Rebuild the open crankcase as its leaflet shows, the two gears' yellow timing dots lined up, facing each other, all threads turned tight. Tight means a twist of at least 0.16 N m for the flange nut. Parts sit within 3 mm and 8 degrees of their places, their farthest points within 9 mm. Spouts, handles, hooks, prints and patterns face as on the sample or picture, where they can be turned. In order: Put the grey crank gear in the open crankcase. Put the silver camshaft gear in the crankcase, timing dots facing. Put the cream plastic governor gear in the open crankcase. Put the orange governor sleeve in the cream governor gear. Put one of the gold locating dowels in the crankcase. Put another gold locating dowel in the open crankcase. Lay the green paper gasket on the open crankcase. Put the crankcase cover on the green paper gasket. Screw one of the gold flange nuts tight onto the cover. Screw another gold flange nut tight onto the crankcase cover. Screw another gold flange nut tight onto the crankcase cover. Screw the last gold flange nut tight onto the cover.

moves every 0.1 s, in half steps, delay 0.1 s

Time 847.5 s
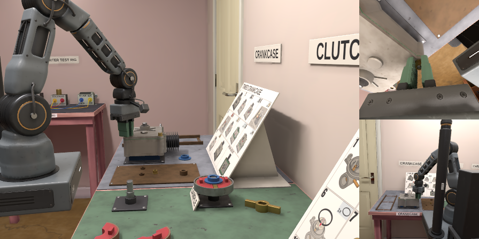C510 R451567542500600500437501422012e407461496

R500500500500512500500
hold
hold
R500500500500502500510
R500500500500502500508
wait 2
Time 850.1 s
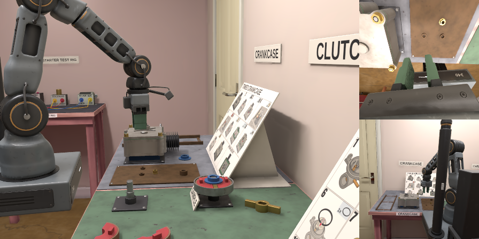C510 R467557522500600500544500410025e406460487

R541514451500416500500
R538530456498424499500
R530546463498436499500
R522560474500454500500
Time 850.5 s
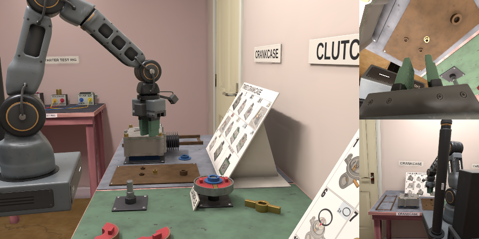C510 R475563512500600500585500448025e413461488

R515566483500470500500
R507562490498482499500
R502552494500492497500
R501538498
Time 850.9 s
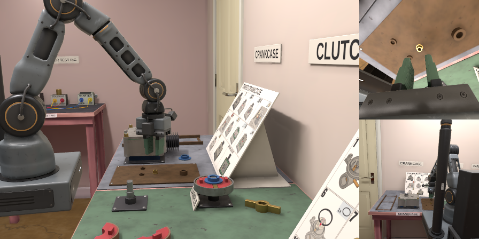C510 R478578509501600500592499462025e423465490

R500524500500500500500
R500514500
R500508500
R500504500
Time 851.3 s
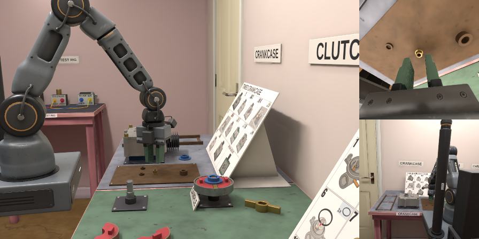C510 R478581509501600500592500462025e426466491

hold
hold
R500506500
R500512500
R500522500
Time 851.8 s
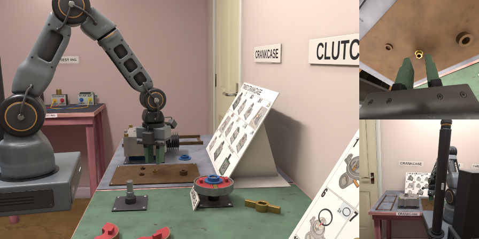C510 R478582509500600500592500462025e427467492

R500530500
R500528500
R500522500
R500514500
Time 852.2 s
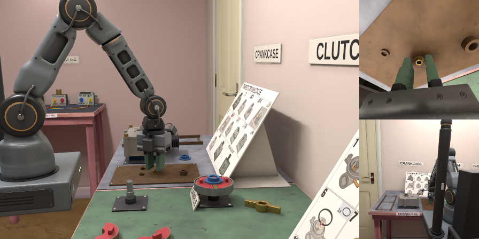C510 R478588509500600500592500462025e431470493

R500508500
hold
hold
R500500500500500500482
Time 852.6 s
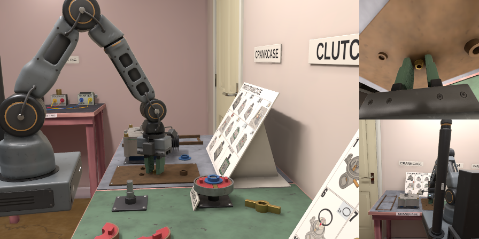C510 R478589509501600500592500462025e432470493

hold
hold
hold
hold
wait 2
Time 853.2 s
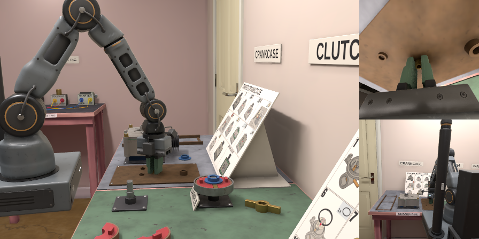C510 R478589509501600500592500462012e432470493

hold
R500492500
R500482500
R500464500
R500448500
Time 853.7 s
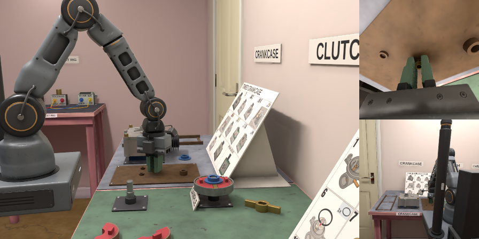C510 R478586509501600500592499462012e429468492

R500430503500496500500
R501418508500492500500
R502414521500482500500
R501418536500468500500
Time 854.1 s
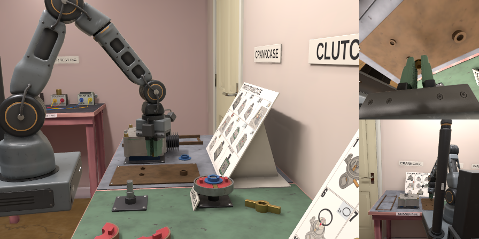C510 R478568512501600500595499469012e417463489

R500438550499454502500
R500458564499442502500
R502478578502428501500
R500492587502418501500
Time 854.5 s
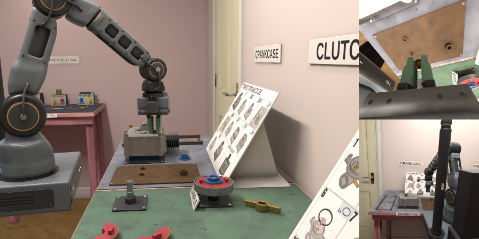C510 R478558523501600500600499504012e415462492

R500500594500414500500
R500502597500412500500
R500500597503410500500
R499500599503410500500
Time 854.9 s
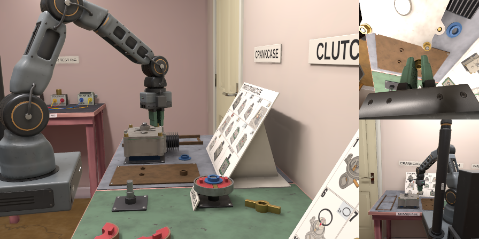C510 R478557544500600499575500566012e419466501

R500500597502410501500
R500500597500410500500
R501502593501414498500
R501502586503420500500
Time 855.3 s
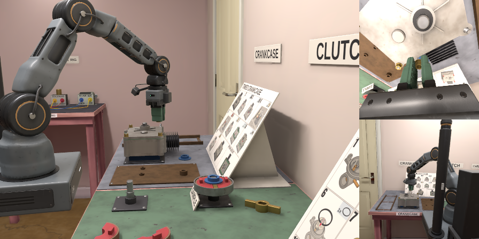C510 R478557565500600500517500599012e424473513

R501500576502430501500
R501500563500444500500
R500504547500456500500
R501508533502466501500
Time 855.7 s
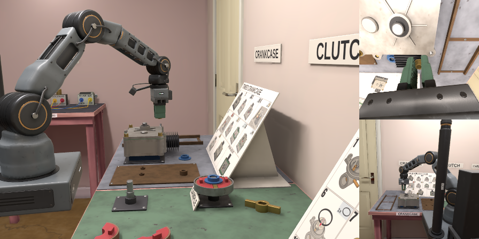C510 R478557582500600500464500593012e427479521

R500514520502480501500
R500516510501492498500
R500514503
R501508498500500500500
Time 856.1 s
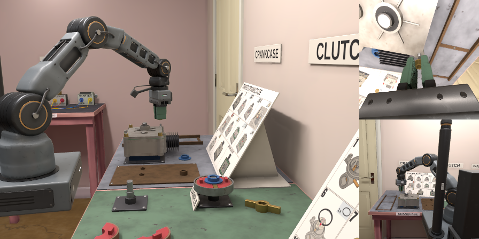C510 R478560585501600501456500590012e427482523

R501504498
hold
hold
R500506500
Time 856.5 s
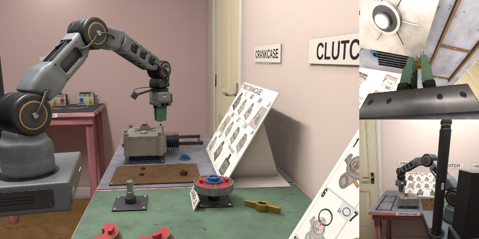C510 R478561585500600500456500590012e428482524

R500510500
R500514500
R500514500
R500514500
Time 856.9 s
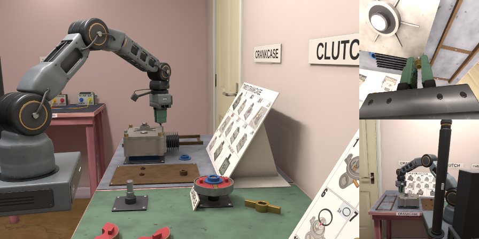C510 R478564585500600500456500590012e428483524

R500512500
hold
R500504500
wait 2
R500502500500544500500
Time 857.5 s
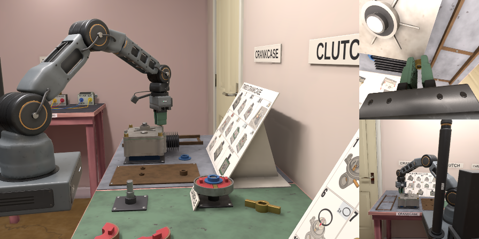C510 R478565585500600500459500591012e428483524

R500500500500588500500
R500500500500604500500
R500500500500604500500
R500500500500606500500
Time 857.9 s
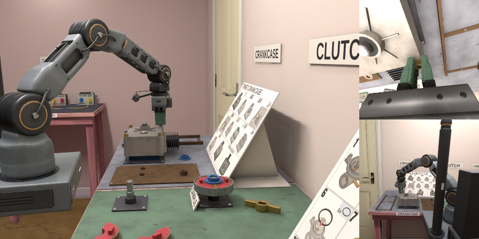C510 R478565585500600501526499597012e428483524

R500500500500604500500
R500500500500604500500
R500500500500604500500
R500500500500604500500
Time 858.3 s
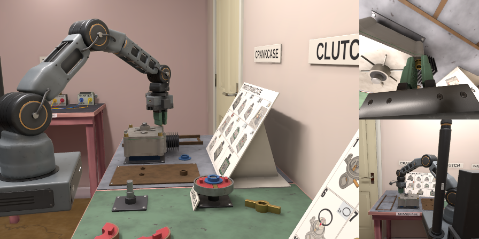C510 R478565585500600501587499549012e428483524

R500500500500604500500
R500500500500604500500
R500500500500604500500
R500500500500604500500
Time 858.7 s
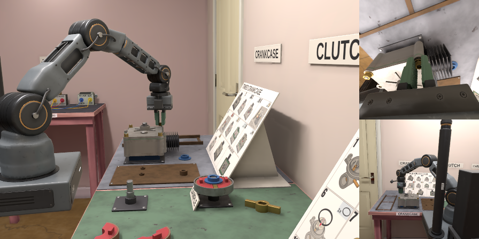C510 R478565585501600500593500463012e428483524

R500500500500604500500
R500500500500604500500
R500500500500604500500
R500500500500604500500
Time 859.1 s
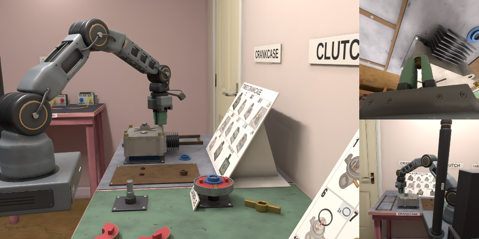C510 R478565585500600500539500408012e428483524

R500500500500606500500
R500500500500606500500
R500500500500604500500
R500500500500602500500
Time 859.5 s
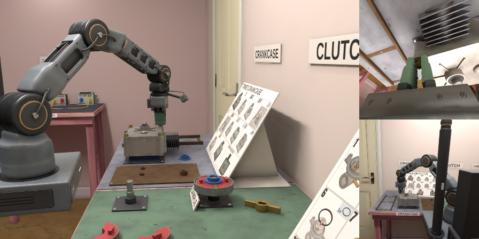C510 R478565585500600500470500405012e428483525

R500500500500604500500
R500500500500604500500
R500500500500604500500
R500500500500604500500
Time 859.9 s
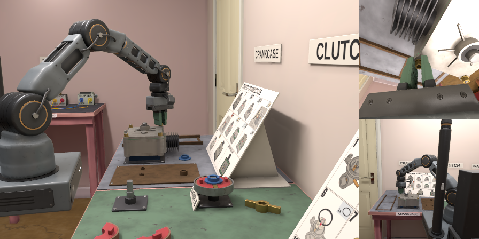C510 R478565585500600500411500454012e428483525

R500500500500606500500
R500500500500606500500
R500500500500598500500
R500500500500560500500
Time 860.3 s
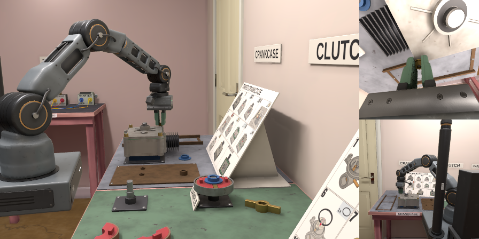C510 R478565585500600500404500530012e428483525

R500500500500520500500
hold
hold
R500500500500502500510
R500500500500502500508
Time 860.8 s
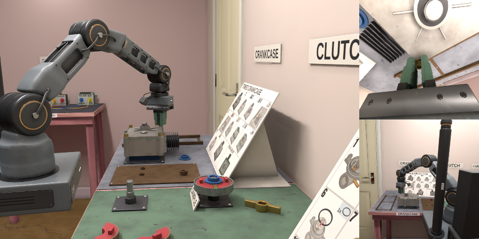C510 R478565585500600500408500538012e428483525

hold
hold
hold
hold
R500500500500476500500
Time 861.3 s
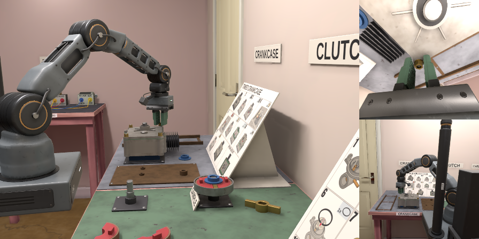C510 R478565585500600500408500539020e428483525

R500500500500432500500
R500500500500402500500
R500500500500396500500
R498500499500396500500
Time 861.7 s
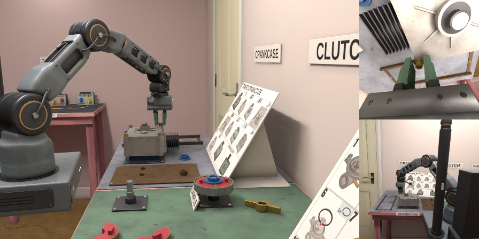C510 R478565585500600500401500486020e428483525

R500500497500396500500
R501500498500394500500
R502500501500394500500
R500500500500392500500
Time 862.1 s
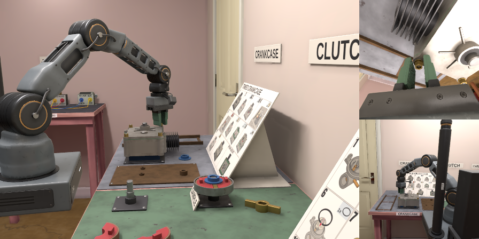C510 R478565585501600500441501419020e428483525

R500500500500394500500
R500498500500394500500
R500500500500394500500
R500500500500394500500
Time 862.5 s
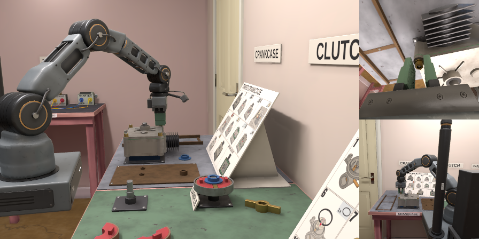C510 R478565585501600501518500402020e428483524

R500500500500394500500
R500500500500394500500
R500500500500396500500
R500500500500396500500
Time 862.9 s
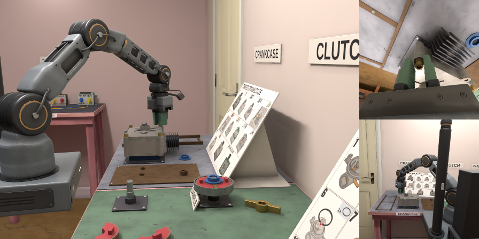C510 R478565585500600501584500445020e428483524

R501500498500394500500
R501500498500394500500
R500500500500396500500
R500500500500394500500
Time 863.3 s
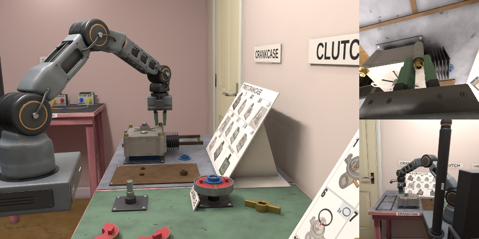C510 R478565585500600501595500531020e428483524

R500498500500394500500
R500498500500394500500
R498500499500394500500
R498500499501396498500
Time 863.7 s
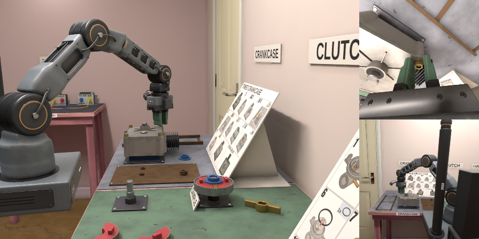C510 R478565585500600500543500590020e428483525

R500500500501396498500
R500500500500418500500
R500500500500462500500
R500500500500490500500
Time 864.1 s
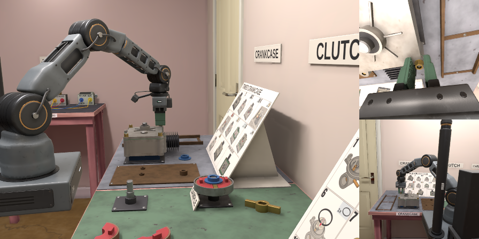C510 R478565585500600501488499599020e428483524

hold
R500500500500502500487
hold
R500500500500500500500
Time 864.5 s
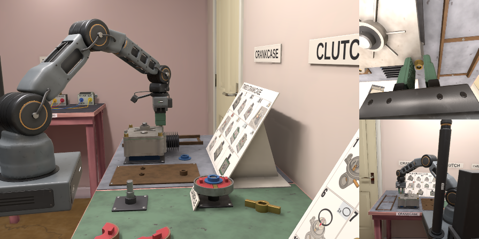C510 R478565585500600501487499599015e428483524

hold
hold
hold
R500500500500524500500
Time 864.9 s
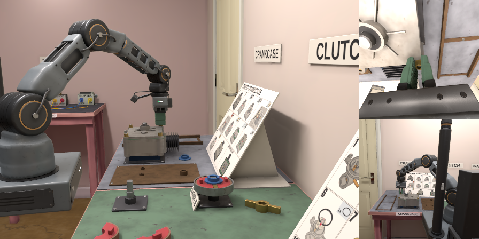C510 R478565585500600501490500599012e428483524

R500500500500566500500
R500500500500596500500
R500500500500606500500
R501500498500606500500
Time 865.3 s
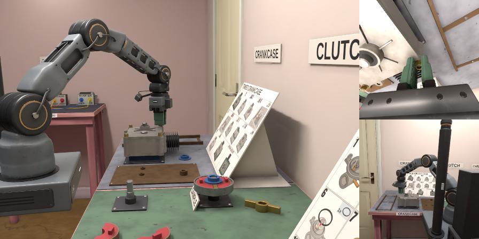C510 R478565585500600501549499587012e428483524

R501500498500604500500
R501500498500604500500
R501500498500606500500
R500500500500606500500
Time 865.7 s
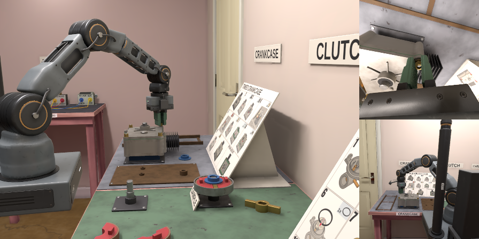C510 R478565585501600501599499516012e428483524

R500500500500606500500
R498500499500606500500
R498500499500606500500
R498500499500606500500
